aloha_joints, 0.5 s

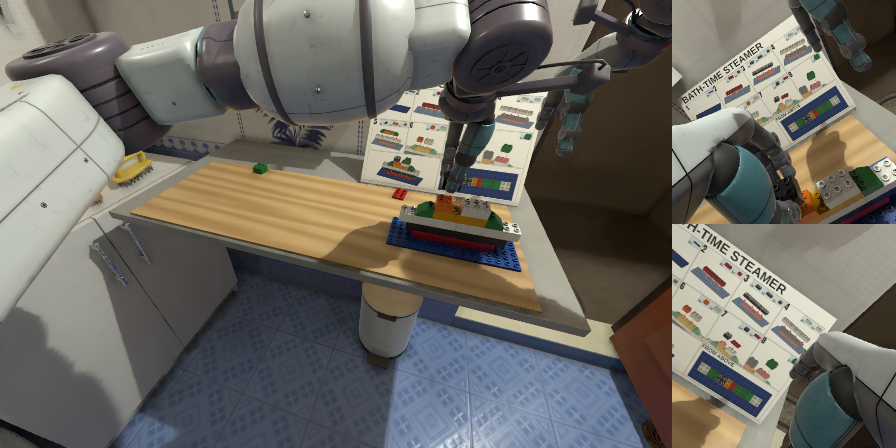R joints 150 53 -98 95 77 -75 50, 852 -297 212, -1 0 -100, 99 -10 -1, 85, tips 21 -14 152, 22 130 152, 9 55 93. L joints 136 23 -82 108 62 -90 78, 729 -107 163, 5 0 -100, -99 11 -6, 25, tips 22 -34 153, 34 -79 154, 10 -79 154. Torso joints 275. Base. Head 11 38. Camera 264 17 387, 77 16 -61, 20 -98 0
[2.373, 0.394, -1.440, 1.892, 1.089, -1.574, 1.363, 0.21, 0.022, -0.034, 0.153, 0.034, -0.079, 0.154, 0.010, -0.079, 0.154, 2.617, 0.926, -1.715, 1.661, 1.351, -1.307, 0.867, 0.72, 0.021, -0.014, 0.152, 0.022, 0.130, 0.152, 0.009, 0.055, 0.093, 0.275, 0.000, 0.000, 0.000, 0.198, 0.660]

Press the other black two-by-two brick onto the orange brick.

[2.351, 0.406, -1.439, 1.901, 1.081, -1.546, 1.346, 0.09, 0.026, -0.068, 0.140, 0.031, -0.062, 0.148, 0.008, -0.062, 0.146, 2.617, 0.925, -1.715, 1.661, 1.351, -1.307, 0.868, 0.72, 0.021, -0.014, 0.152, 0.022, 0.130, 0.152, 0.009, 0.055, 0.093, 0.275, 0.000, 0.000, 0.000, 0.198, 0.660]
